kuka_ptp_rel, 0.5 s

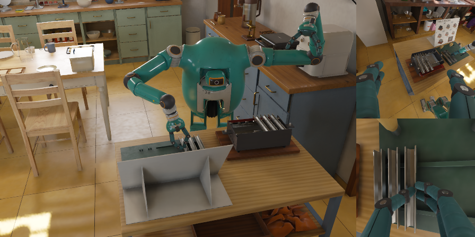R joints 74 58 -60 94 84 -70 121, 546 -166 37, 18 28 -94, 33 -92 -21, 0, tips 0 -9 145, 12 6 146, -12 6 146. L joints 4 85 82 117 -66 108 -64, 270 421 430, 72 -26 -65, -24 -96 12, 126, tips 0 75 145, 12 -74 147, -12 -74 147. Torso joints 470. Base. Camera 1813 -82 940, -86 -7 -51, -6 100 -3

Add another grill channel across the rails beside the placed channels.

R: PTP_REL {A1 3.07, A2 1.45, A3 2.11, A4 1.12, A5 2.78, A6 -4.05, A7 0.78}
R: SET_thumb({thumb_x 0.0, thumb_y -3.7, thumb_z 2.4})
R: SET_index({index_x 0.0, index_y 2.1, index_z 2.0})
R: SET_middle({middle_x 0.0, middle_y 2.5, middle_z 1.9})
L: PTP_REL {A1 -0.01, A2 -0.06, A3 -0.04, A4 -0.01, A5 -0.03, A6 0.01, A7 -0.06}
